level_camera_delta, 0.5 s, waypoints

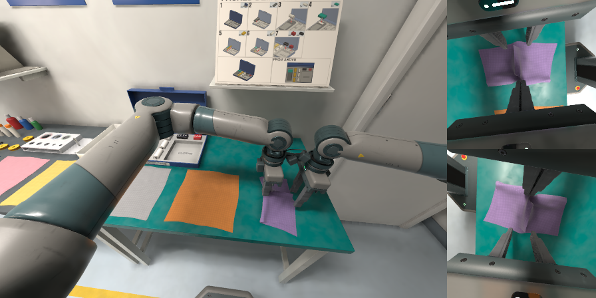R 269 501 316, -5 100 0, 11 0 99, 50. L 158 492 331, 5 100 -1, -10 -1 -99, 2. Base. Head 6 40. Camera 550, 0 65 76, 100 0 0

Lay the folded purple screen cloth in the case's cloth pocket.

R504520498500500495500 L500500500500500500499 B500500500 E500499
